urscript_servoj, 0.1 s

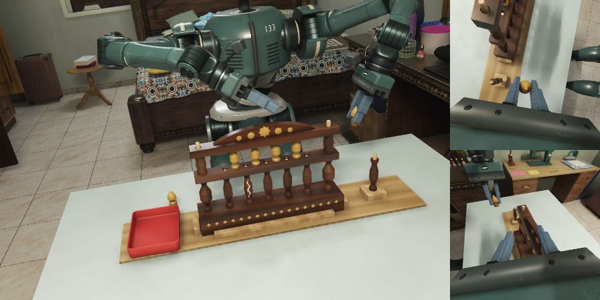R joints 109 40 -105 89 -44 37 -55, 576 -49 275, 32 78 -53, 94 -22 25, 48. L joints 119 39 -123 82 -44 68 -62, 532 169 196, 0 -43 -91, -100 0 0, 21. Torso joints 337. Base. Camera 1441 -247 623, -89 8 -45, 14 98 -11
servoj([1.9096, 0.7026, -1.8314, 1.5460, -0.7718, 0.6386, -0.9575]) # right
rq_move(143) # right
servoj([2.0760, 0.6797, -2.1394, 1.4263, -0.7619, 1.1784, -1.0797]) # left
rq_move(206) # left
set_torso([0.337])
set_base([0.000, 0.000, 0.0000])

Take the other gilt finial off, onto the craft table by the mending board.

servoj([1.8332, 0.8037, -1.7706, 1.6640, -0.7965, 0.5490, -1.1240]) # right
servoj([2.0123, 0.7479, -2.1819, 1.4682, -0.8045, 1.1053, -1.1421]) # left
rq_move(254) # left
set_torso([0.338])
set_base([0.000, 0.000, 0.0002])
